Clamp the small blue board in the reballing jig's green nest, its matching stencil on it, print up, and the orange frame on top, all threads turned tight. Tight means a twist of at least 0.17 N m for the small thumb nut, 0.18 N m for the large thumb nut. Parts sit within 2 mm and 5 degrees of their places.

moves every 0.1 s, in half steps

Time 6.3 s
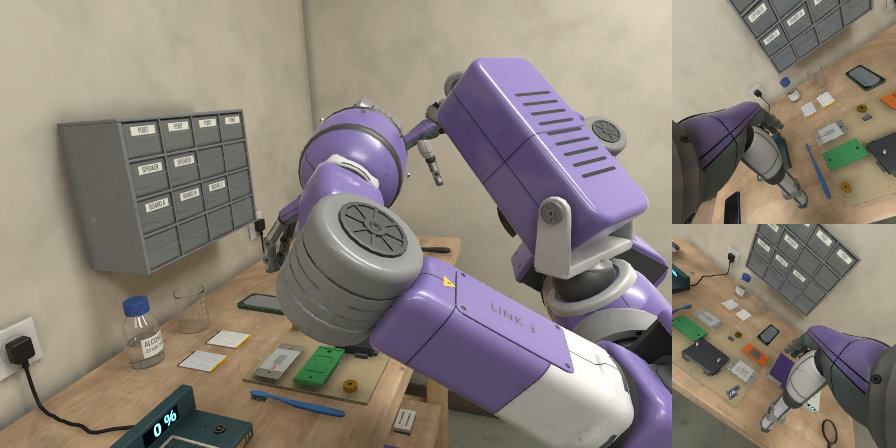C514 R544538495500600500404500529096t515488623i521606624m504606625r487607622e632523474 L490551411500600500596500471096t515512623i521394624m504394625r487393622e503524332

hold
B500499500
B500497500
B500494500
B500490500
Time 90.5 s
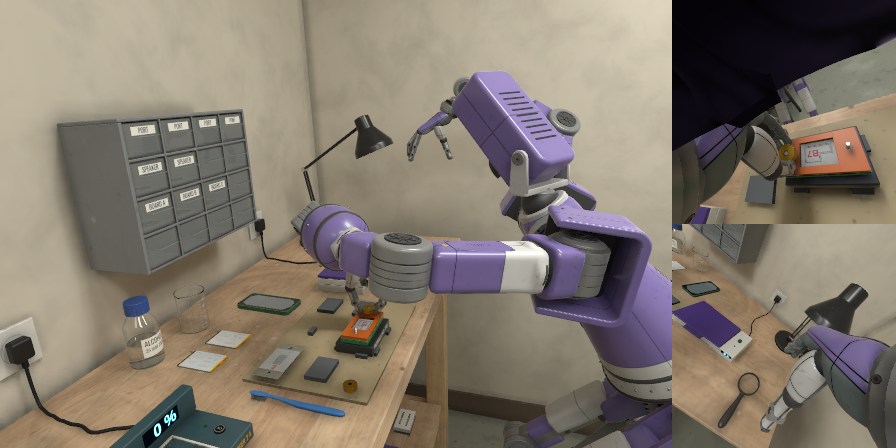C514 R575538595500600500404500530096t515488623i521606624m504606625r487607622e663523573 L514600469501600501401501510023t515473624i524435626m506434625r490457556e524554412

L500500500498612502500e505432574
L500500500498614502500t500491498i500504499e512430563
L500500498498614502500t500497499i500502499m500501499e513450541
L500500498500602502500t500501500i499500500m500499500e511464521
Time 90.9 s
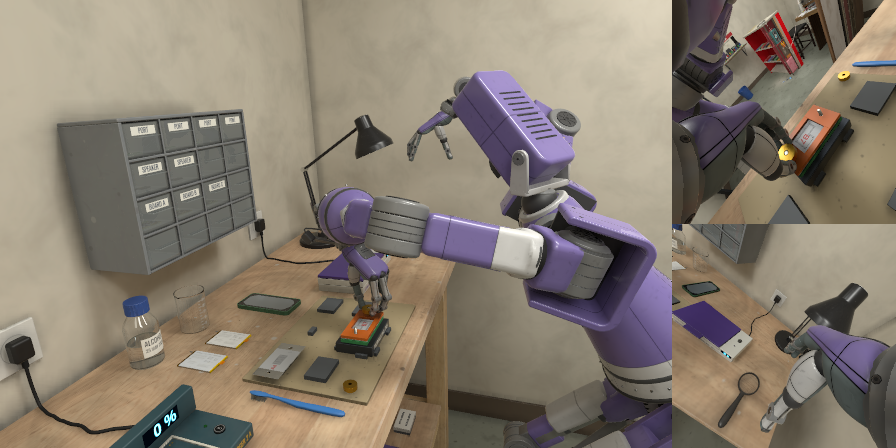C514 R576538595500600500404500530096t515488623i521606624m504606625r487607622e663523574 L514600469501600500440501580023t515473624i524434626m506434625r490457556e525542425

L500500498500532502500i499499500
L500500498498444502500t499502500i500498500m500498500
L498500498498398502500t499502500i500498500m500497500e497510480
L498500498500390502500t500505500i500494500m500495500r500500501
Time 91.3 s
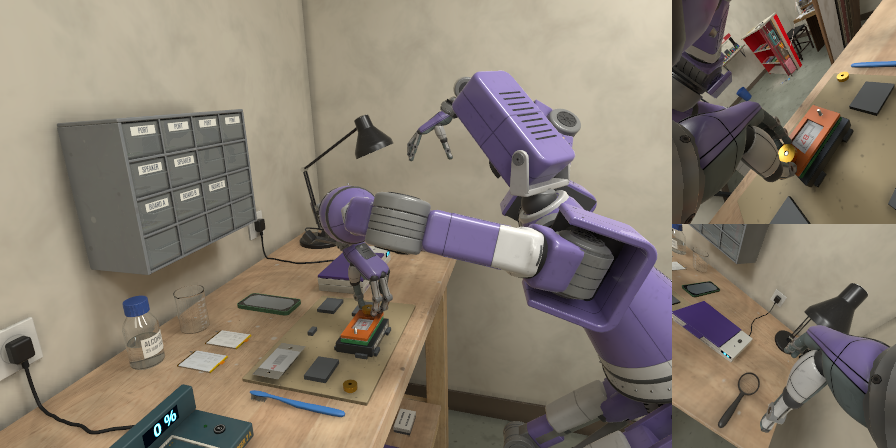C514 R575538595500600500404500530096t515488623i521606624m504606625r487607622e663523573 L514600469500600500425500567028t515476624i524432626m506432625r490457556e525542424

L500500498500388502500i500495500r500502505e502502448
L500500498500386500500t500502500r500501505
L498498500502390500500r500501505
L500500500502390500500r500501505e515526405
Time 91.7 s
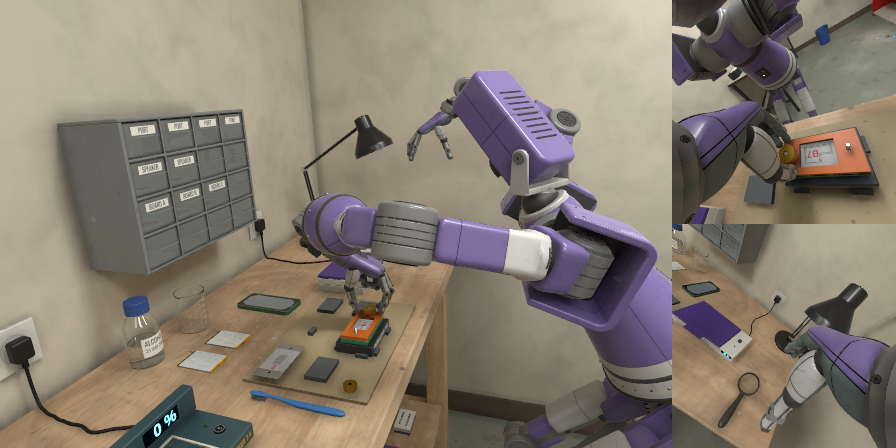C514 R575538595500600500404500530096t515488623i521606624m504606625r487607622e663523574 L514600469500600500401500489036t515479624i524427626m506428625r490458561e527543410

L500500498500388500500r500501505
L500500498500388500500
L500498500502388502500e543510403
L502500500502390502500m500499501
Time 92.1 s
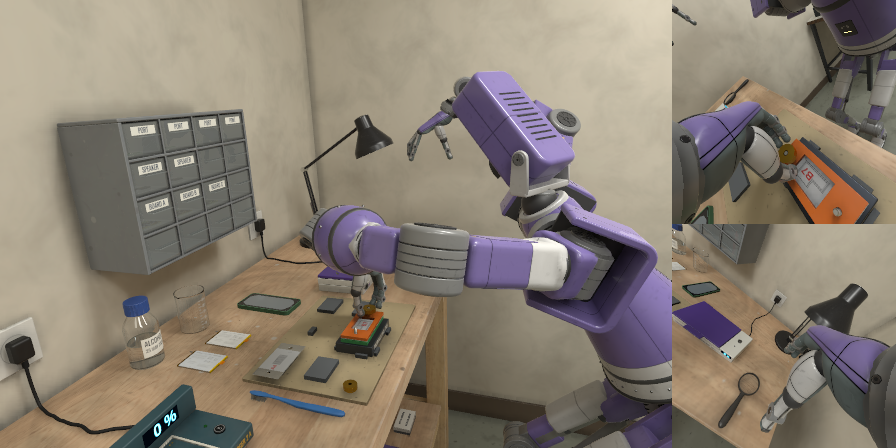C514 R575538595500600500404500530096t515488623i521606624m504606625r487607622e663523573 L514600469500600499441499419036t515479624i524427626m506428625r490459566e533546390

L502500498502394502500e547504427
L502500500500400500500
L500498502502406500500
L502498502502414502500e528482474
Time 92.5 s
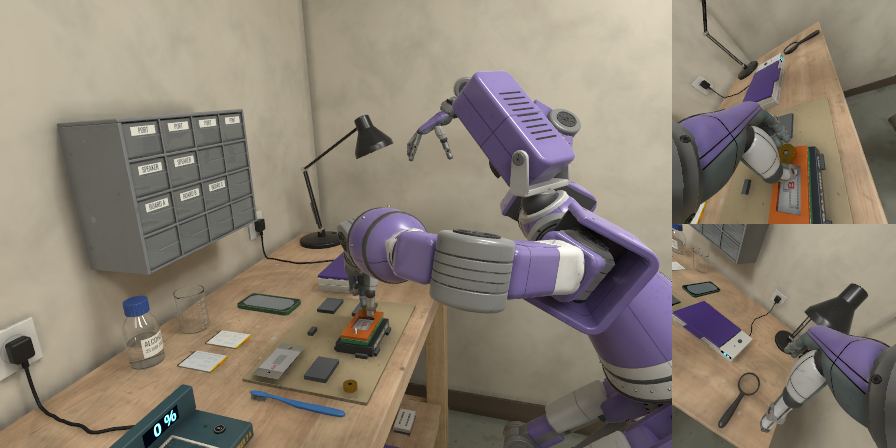C514 R575538595500600500404500530096t515488623i521606624m504606625r487607622e663523574 L514600469500600499512499401036t515479624i524427626m506427626r490459566e542545377

L502500500500420500500e513500483
L500500500500418500500e496514498
L498500500500414500500e483522511
L498500500500408500500e470514530
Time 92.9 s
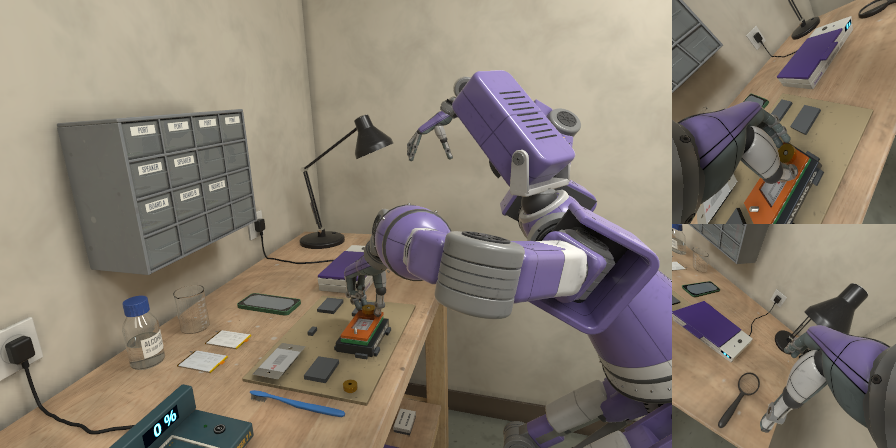C514 R575538595500600500404500530096t515488623i521606624m504606625r487607622e663523574 L514600469500600499566499425036t515479624i524427626m506427626r490459566e543546376

L500500502500398500500
L500500502500390502500
L498500502500388502500e455458601
L498500500500388500500
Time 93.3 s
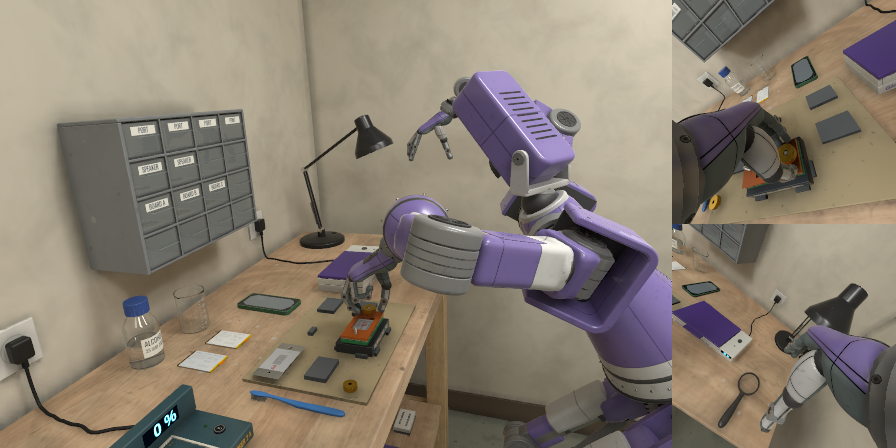C514 R575538595500600500404500530096t515488623i521606624m504606625r487607622e663523574 L514600469500600501600500493036t515479624i524427626m506427626r490459566e534542392

L500500500498386500500e470458616
L500500500498386498500t500496500i500505500m500505500e480466612
L500500500498386498500t500490500i500510500m500511500e489472599
L502500500498400498500t500498500i500502500m500502499e498474580
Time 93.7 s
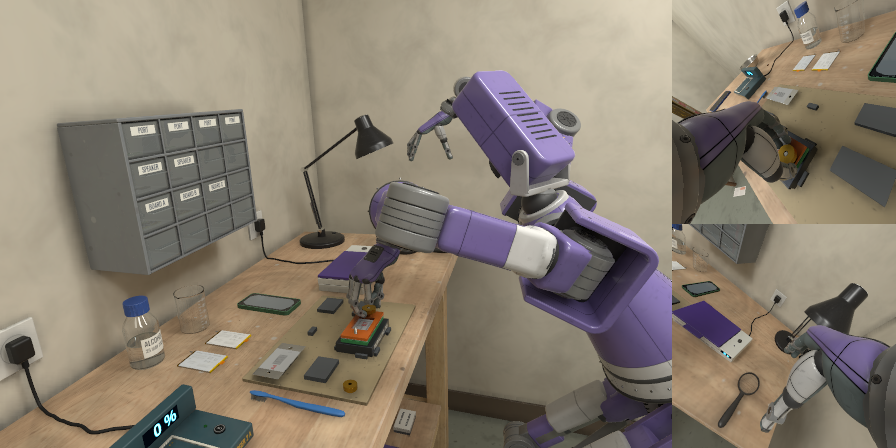C514 R576538595500600500404500530096t515488623i521606624m504606625r487607622e663523573 L514600469501600501572499569028t515475624i524432626m506432626r490459566e529535413

L500498500496440500500t501494499i500503499m500503498r500500499
Lt502490497i499503498m500503497r500500497
L500500500500498500500t501488497i499506498m500506498
L500500500i499505499r500500497
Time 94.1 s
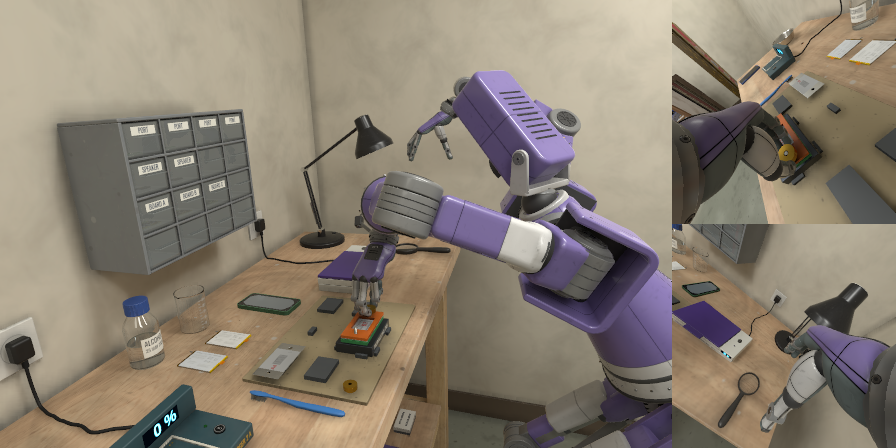C514 R576538595500600500404500530096t515488623i521606624m504606625r487607622e663523574 L514600469500600500551500586024t515473624i524434625m507434624r490459564e529533420

Lt501490498r500500497
L500500500500514500500t501491498i500503499m500504499
L500500500500556500500i500503499r500500497
L500500498500594500500e511500433
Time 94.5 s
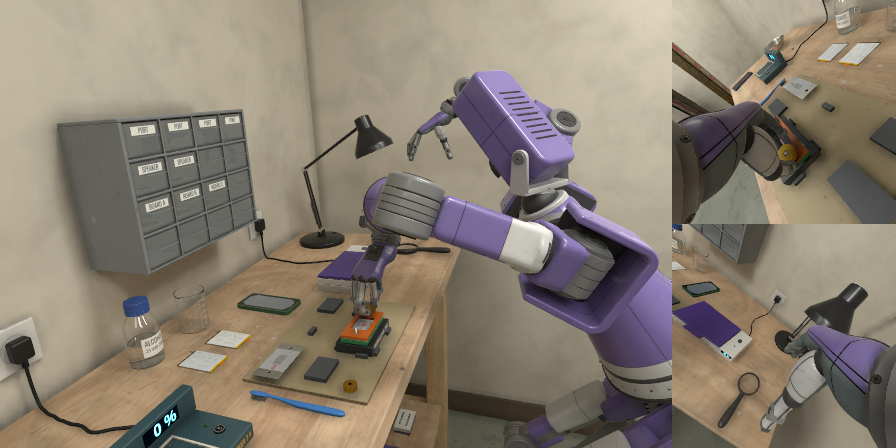C514 R575538595500600500404500530096t515488623i521606624m504606625r487607622e663523574 L514600469500600500559500581023t515473624i524434625m507434624r490459561e529533416

L500500498502608500500r500499497
L500500500502614500500t500489497i499504499
L500500500500614500500r500499498e522548386
L500500500500612500500r500499498
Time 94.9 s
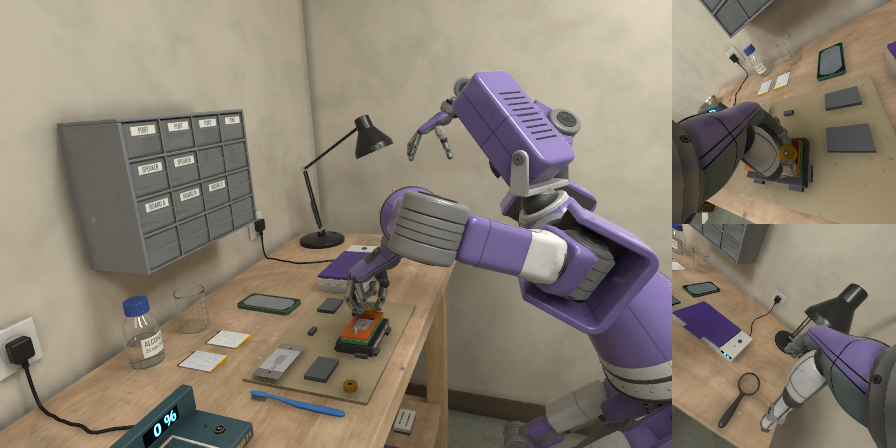C514 R576538595500600500404500530096t515488623i521606624m504606625r487607622e663523574 L514600469500600500600500503023t515472624i523434625m507434625r490458557e533538395

L500502500500614500500m499505499
L500500500500608500500e542542417
L500500500502600500500
L500500500502594500500
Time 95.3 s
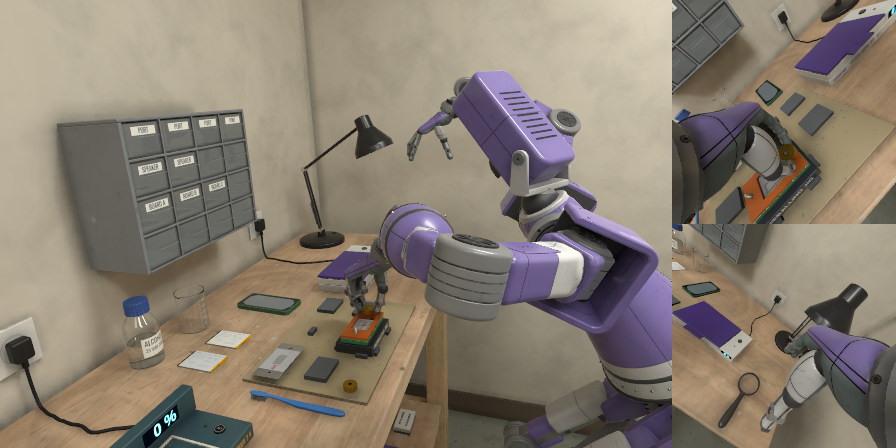C514 R576538595500600500404500530096t515488623i521606624m504606625r487607622e663523574 L514600469500600500572500431023t515472624i523434625m506434625r490457556e541548377

L500500500500590500500
L500500500500590500500e498510500
L500500500500592500500
L500500500500598500500
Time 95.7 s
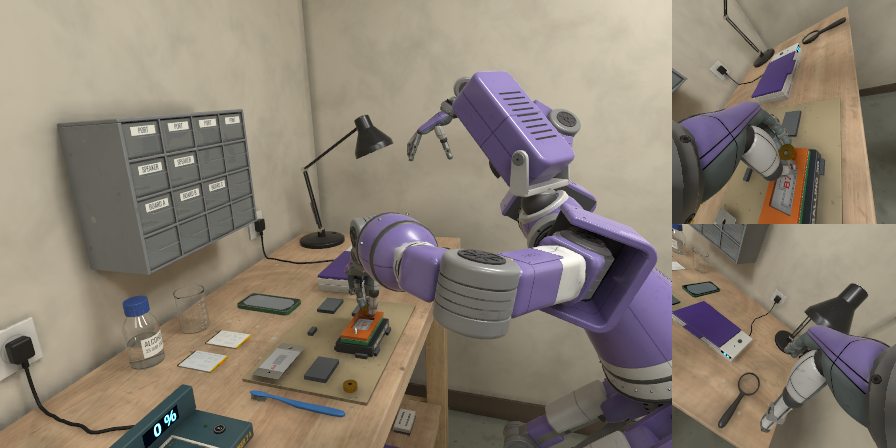C514 R575538595500600500404500530096t515488623i521606624m504606625r487607622e663523574 L514600469500600500514500401023t515472624i523434625m506434625r490457556e541552376

L500500500500604500500t499490498i500505499r500499500e459514549
L500500502500610500500
L500500502500612500500e449506580
L500500500500614500500
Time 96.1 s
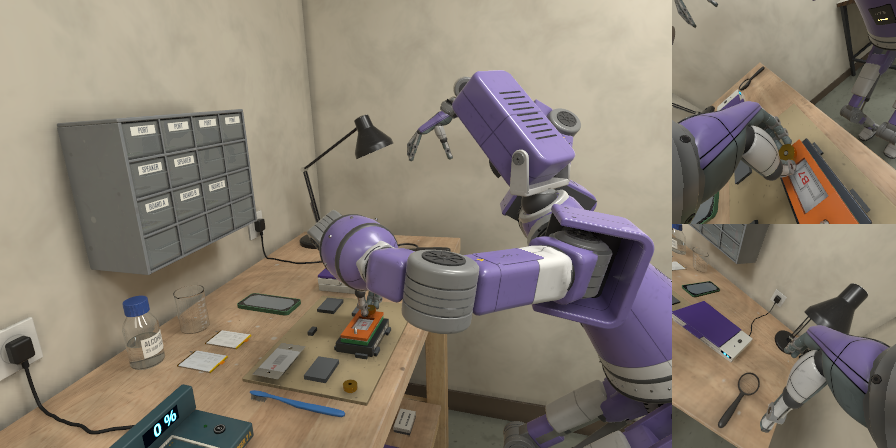C514 R575538595500600500404500530096t515488623i521606624m504606625r487607622e663523574 L514600469500600500440500420023t515472624i524434625m506435625r490457556e532555388

L502500500500616500500e457502597
L502502500498614500500
L502500500498612502500e472498594
L502500500498612502500e484480587
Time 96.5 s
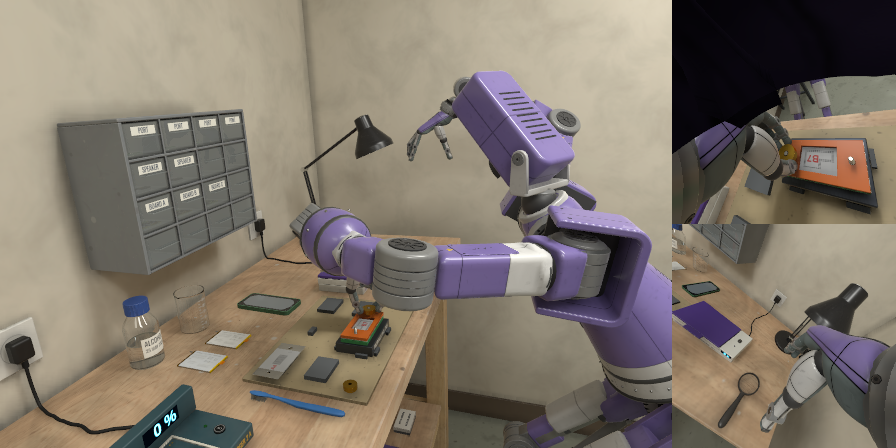C514 R575538595500600500404500530096t515488623i521606624m504606625r487607622e663523574 L514600469500600501401501490023t517473624i524435625m505435625r490457556e524556408

L500500502498616502500t496489497m501504498e494452585
L500502502498616502500e505430576
L500500498498614502500t496492498i499503500m501502499e512430561
L500500496498614502500t499497500i500502500m500501500e513450539
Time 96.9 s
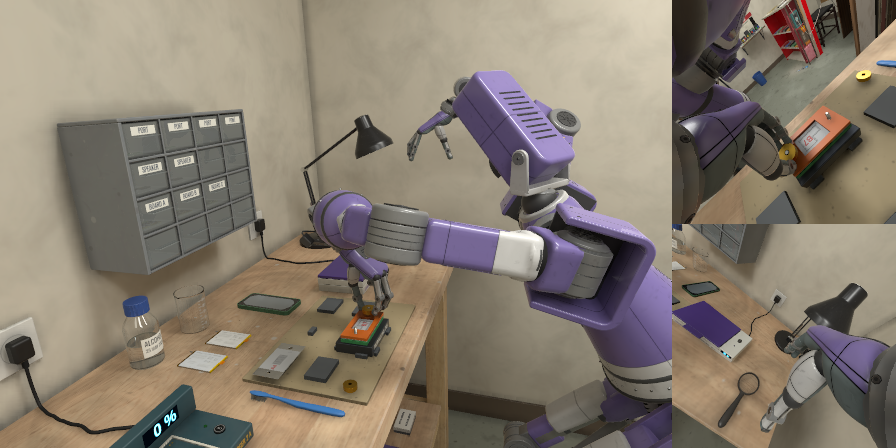C514 R576538595500600500404500530096t515488623i521606624m504606625r487607622e663523574 L514600470501600501419500559023t516472624i524434625m506436624r490457556e525544423

L500500498500600500500t502501500i500501499m499500500e509470521
L500500498500522500500t501501500i500499499m499499500
L500500500500438500500t499502500i500498500m500498500e499504490
L498500500500396500500t499502500i500497500m500497500
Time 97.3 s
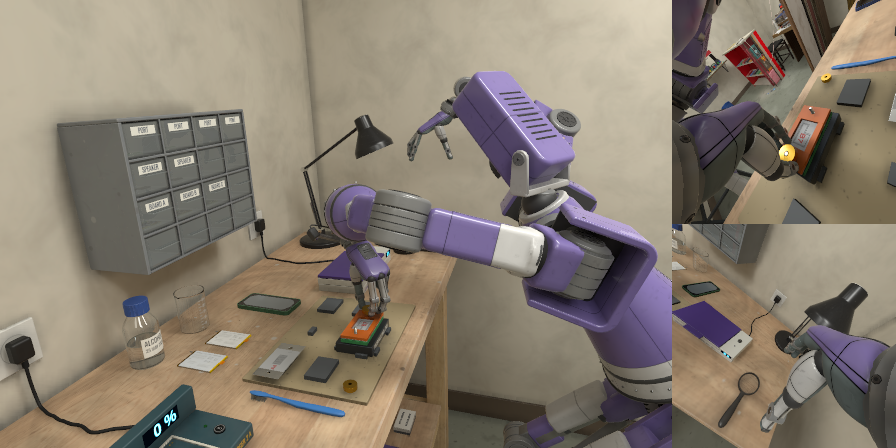C514 R576538595500600500404500530096t515488623i521606624m504606625r487607622e663523574 L514600469500600500439500580027t517475625i524433625m505434625r490457556e526541425

L500500500500388500500t499504499i500496500m500495500r500501502e500506464
L500500500500386500500i500496500m500495500r500501505
L500498500500386500500t498502500r500501505e507504431
L500500498500388500500m501498500r500501505
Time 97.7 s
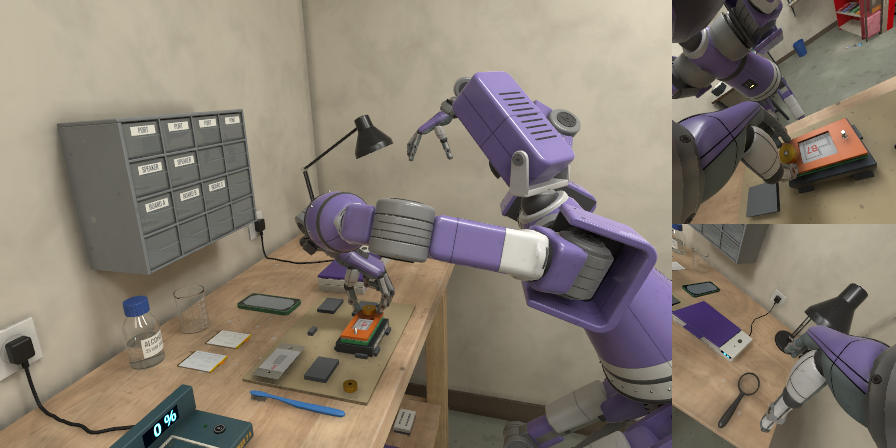C514 R575538595500600500404500530096t515488623i521606624m504606625r487607622e663523574 L514600469500600500400500508035t516479624i524429625m505428625r490458560e526542414

L500500498500396500500r500501505e514520413
L500500500502432498500r500501504
Lr500501503
hold
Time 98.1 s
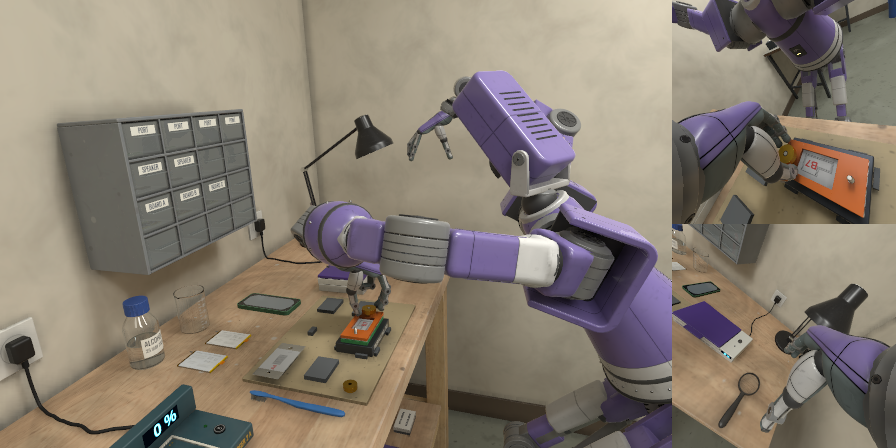C514 R575538595500600500404500530096t515488623i521606624m504606625r487607622e663523574 L514600469501600500409501459036t515479625i524428625m506428625r490459565e528545402

hold
hold
hold
hold
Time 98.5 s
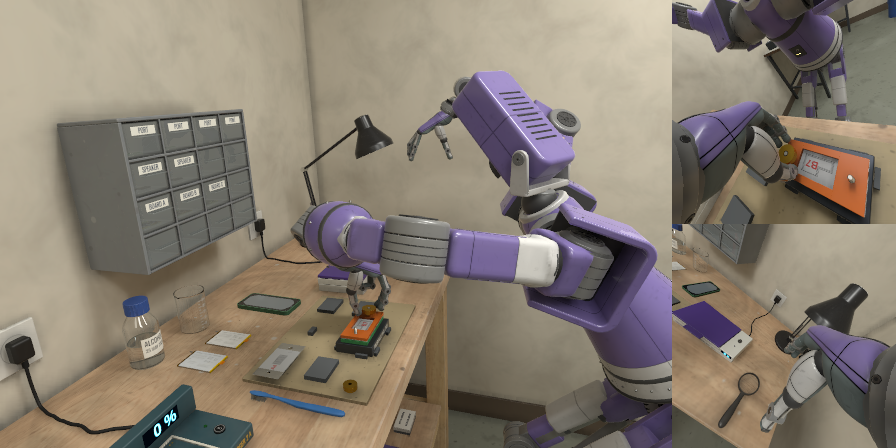C514 R575538595500600500404500530096t515488623i521606624m504606625r487607622e663523574 L514600469501600500408501460036t515479625i524428625m506428625r490459566e528545402

Lt500496500i500501501m500502501
L500500502t500491500i500507501m500507501
Lt500488500i500511500m500512500
Lt500494499i499503499m500503499
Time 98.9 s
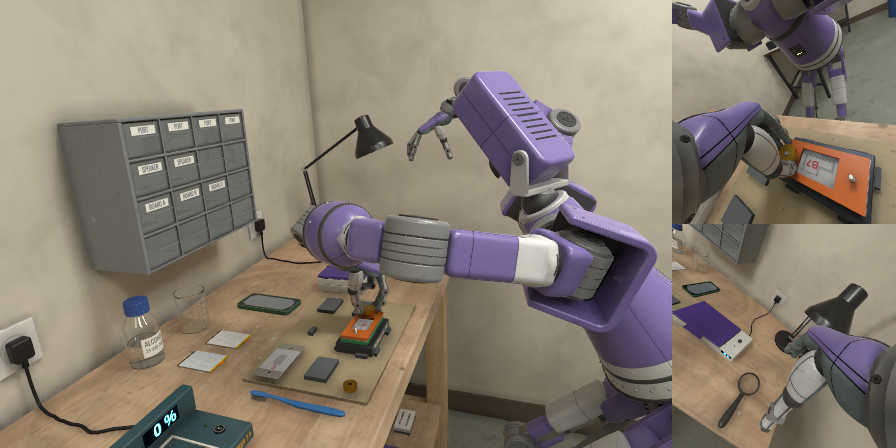C514 R575538595500600500404500530096t515488623i521606624m504606625r487607622e663523574 L514600469501600500408501460024t515474625i524434626m506435626r490459566e528545402

L500500500t501488496i499503498m500502498r500500498
Lt502480493i498506497m500505496r500500497
L500500500500506500500t502480493i499508497m500507497
L502498500500544502500t502480493i499510497m499509497r500500497
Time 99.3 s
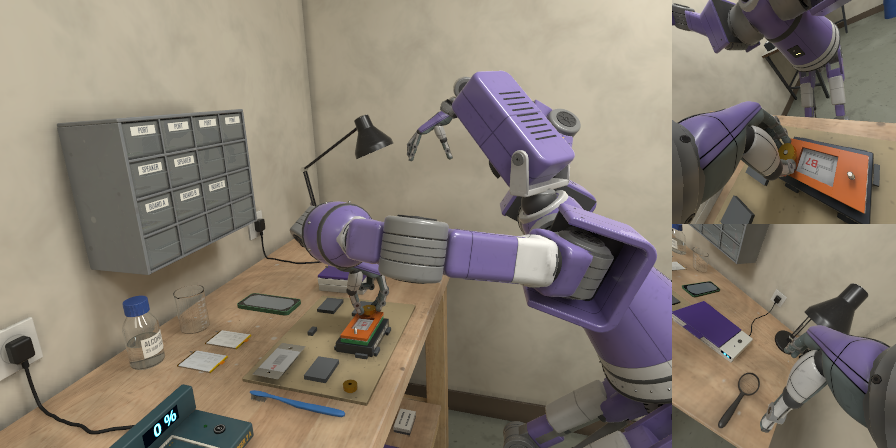C514 R575538595500600500404500530096t515488623i521606624m504606625r487607622e663523574 L513600469500600500406500465022t516471624i524433625m506434624r490459563e528545403

L502498502500586502500t502480494r500500497e481502569
L502498502498608500500t500481494
L502498500498612500500t497481494m501506498r500500497e489494577
L502500498500612500500e496488562
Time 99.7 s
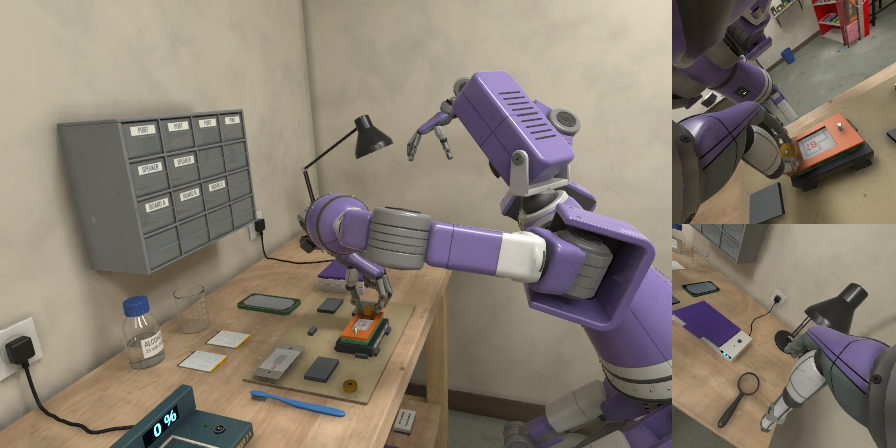C514 R575538595500600500404500530096t515488623i521606624m504606625r487607622e663523574 L514600470500600500405500530020t522471624i524434625m505437624r490459560e525546417

L500498498500604500500t492481494i499511498r500499497e504474552
L500498500498566500500
L502498502498524500500t489482494i499508498m500508497
Lm500510496r500499499
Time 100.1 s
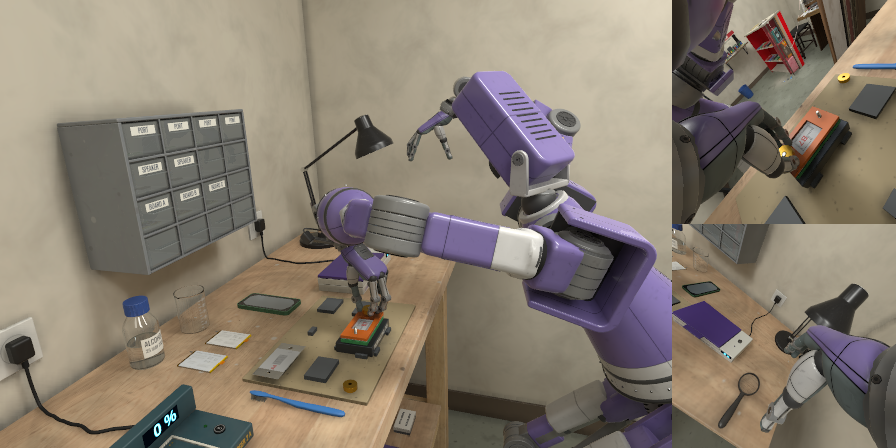C514 R575538595500600500404500530096t515488623i521606624m504606625r487607622e663523574 L513600469500600499431501572019t522469624i524437625m506434625r490458557e525542424

L504500504
Lt494487496i499504499m500507497
L504500506502494500500t497496499i500501500m500503499
L504500506502486500500t500501500i500499500m500499500r500501501
L504500504502474500500i500499500m500499500
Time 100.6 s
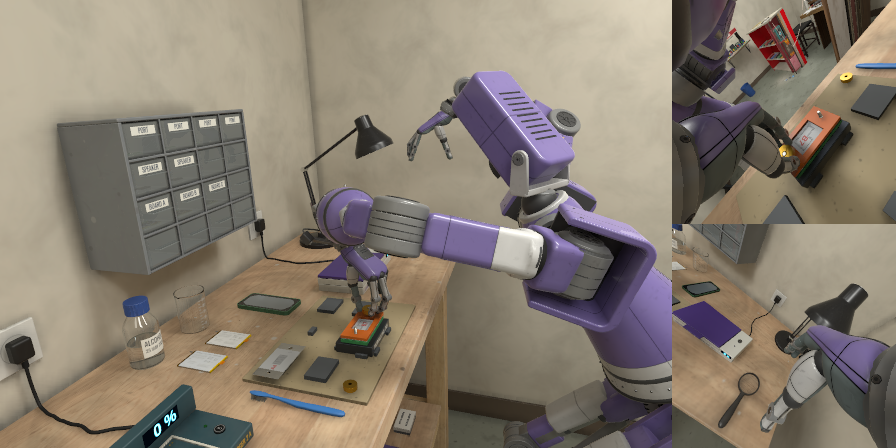C514 R575538595500600500404500530096t515488623i521606624m504606625r487607622e663523574 L513600469500600500428500569021t523470624i525436625m506433625r490458556e525543424

L504500504500460500500t499502500i500499500m500498500e501498488
L502500504500432500500t499502500i500499500m500498500
L500500502500410500500t497505500i500495500m500495500r500500501e503502458
L500500498502402500500t494506500i499494500m500497500r500501505
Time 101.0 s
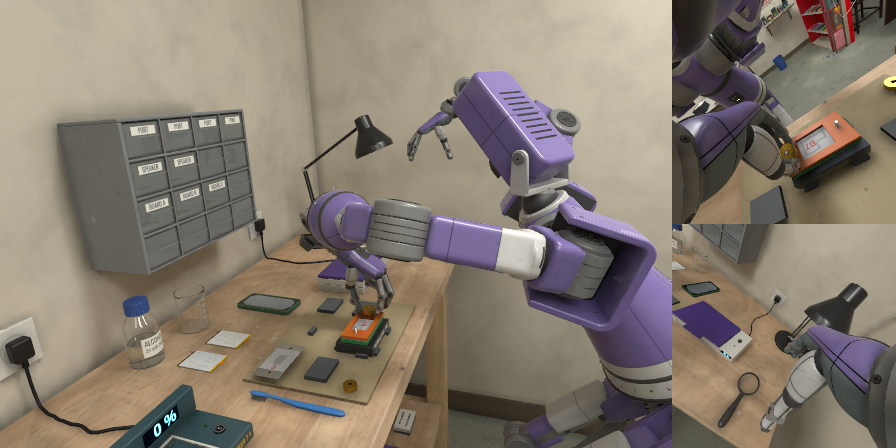C514 R576538595500600500404500530096t515488623i521606624m504606625r487607622e663523574 L514600469500600499405500530028t522474624i525432625m506430625r490459557e525543418

L500500498500402500500t493505500i499495500r500501506e513498429
L500500500500400500500r500501506e515508421
L500500500500408500500r500500504
L500500500502440500500t499500500m501499500e512522441
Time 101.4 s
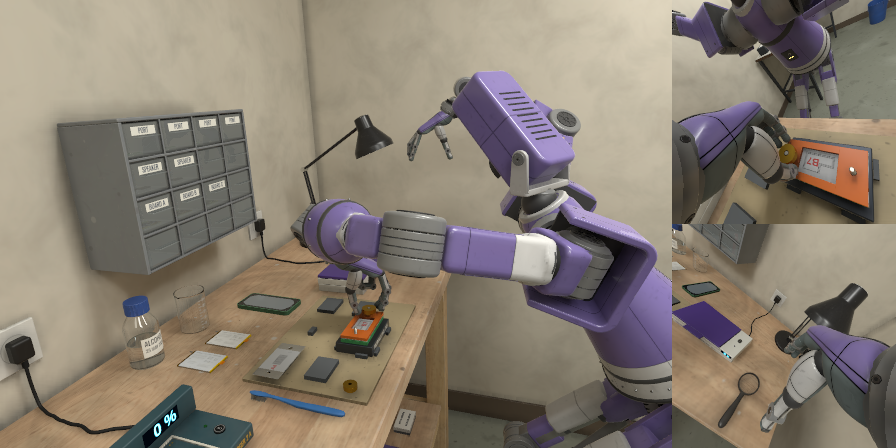C514 R576538595500600500404500530096t515488623i521606624m504606625r487607622e663523574 L514600469500600499408500460036t516479624i524428625m506428625r490460564e528544403

L500498500
Lr500500501
L498500500500500500500
Lt500497500i500502500m500503500
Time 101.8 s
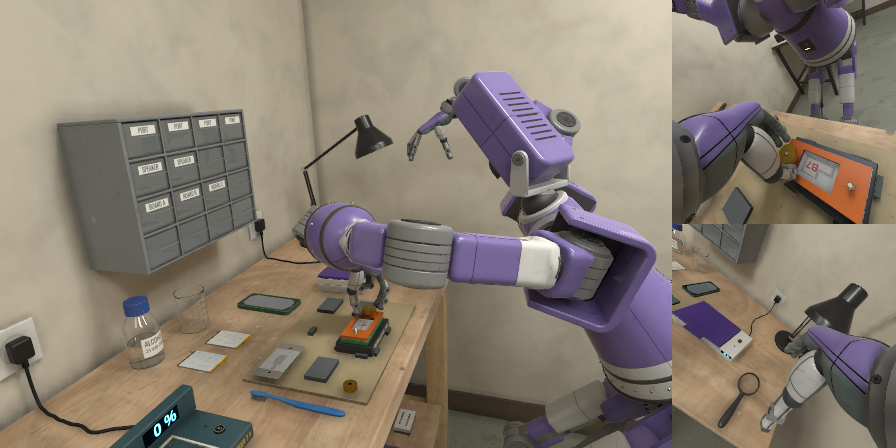C514 R575538595500600500404500530096t515488623i521606624m504606625r487607622e663523574 L514600469500600500413500452036t515479624i524427625m507427625r490460566e529546400

Lt500492500i500508500m500508500
Lt500489500i500511500m500512500
Lt500497500i500501500m500501500
Lt501486496i499505498m499505497r500500498
